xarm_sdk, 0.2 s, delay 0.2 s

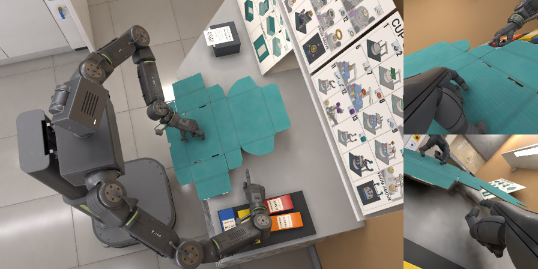R 554 -221 -1, 7 40 -91, 16 90 41, 0, tips 33 70 72, 22 118 84, 4 30 61, -8 28 56, -16 27 61. L 389 23 11, 20 -46 -87, -91 25 -34, 38, tips 14 -5 97, 13 -75 97, 5 -37 63, -8 -34 55, -18 -33 50. Base. Camera 306 -514 1534, 7 34 -94, 97 -23 -1
right.set_servo_cartesian([554.1, -220.8, -0.8, 155.9, 0.1, 169.8])
right.set_gripper_position(0)
right.move_thumb(32.9, 69.6, 72.2)
right.move_index(21.6, 118.0, 84.5)
right.move_middle(4.5, 29.6, 60.8)
right.move_ring(-7.7, 27.8, 56.0)
right.move_little(-15.8, 26.9, 61.5)
left.set_servo_cartesian([389.5, 23.5, 11.3, -158.8, -21.7, -113.4])
left.set_gripper_position(397)
left.move_thumb(13.6, -5.4, 96.6)
left.move_index(12.6, -74.8, 97.0)
left.move_middle(5.2, -36.5, 62.6)
left.move_ring(-8.4, -33.5, 55.4)
left.move_little(-18.1, -32.8, 50.1)
base.move(0.0, 0.0, 0.0)

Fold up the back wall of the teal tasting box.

right.set_servo_cartesian([557.7, -201.1, -6.1, 155.7, -0.2, 172.8])
right.move_thumb(33.0, 69.7, 72.2)
right.move_middle(4.5, 29.6, 60.7)
right.move_ring(-8.2, 27.2, 56.1)
right.move_little(-14.3, 27.1, 61.7)
left.set_servo_cartesian([391.2, 23.6, 4.5, -158.7, -21.5, -113.2])
left.set_gripper_position(450)
left.move_thumb(7.1, 1.2, 97.7)
left.move_index(11.7, -73.4, 97.0)
left.move_middle(5.2, -36.5, 61.9)
left.move_ring(-7.7, -33.6, 55.5)
left.move_little(-17.7, -32.7, 49.4)
base.move(0.0, 0.1, 0.0)
